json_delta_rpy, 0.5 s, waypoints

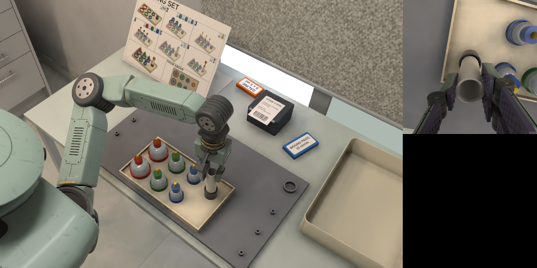R 570 -184 136, 0 0 -100, -18 98 0, 28. Base. Camera 59 -514 1044, 52 37 -77, 59 -81 0

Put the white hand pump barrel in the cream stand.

{"arm": {"position": {"x": -0.2, "y": 0.4, "z": -27.1}, "rotation": {"roll": 0.0, "pitch": 0.0, "yaw": -0.4}, "grip": 0.17}, "base": {"forward": 0.1, "left": -0.2, "turn_left": 0.0}}
